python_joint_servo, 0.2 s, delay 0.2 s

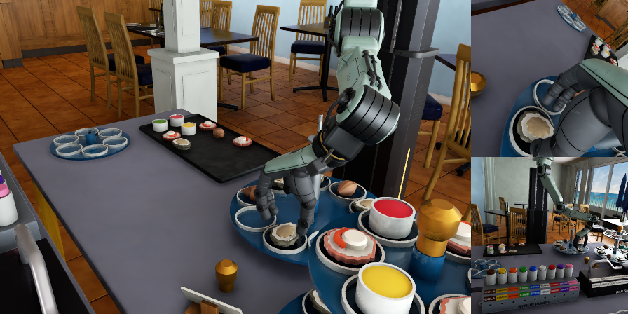R joints -42 32 53 -30 -106 123, 544 271 96, 0 0 -100, 11 -99 0, 58, tips 19 15 148, 31 92 150, 8 93 150, -13 50 70. Torso joints 826. Base. Camera 996 720 517, -54 -73 -43, -80 59 1
arm.servo_j([-0.734, 0.551, 0.932, -0.530, -1.854, 2.147])
arm.gripper.move(0.058)
arm.move_thumb(0.019, 0.015, 0.148)
arm.move_index(0.031, 0.092, 0.150)
arm.move_middle(0.008, 0.093, 0.150)
arm.move_ring(-0.013, 0.050, 0.070)
torso.move(0.826)
base.move(0.000, 0.000, 0.000)

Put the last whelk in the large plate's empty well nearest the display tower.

arm.servo_j([-0.683, 0.371, 1.302, -0.616, -1.935, 1.902])
arm.gripper.move(0.059)
arm.move_thumb(0.019, 0.017, 0.148)
arm.move_index(0.031, 0.095, 0.150)
arm.move_middle(0.008, 0.094, 0.150)
arm.move_ring(-0.013, 0.049, 0.079)
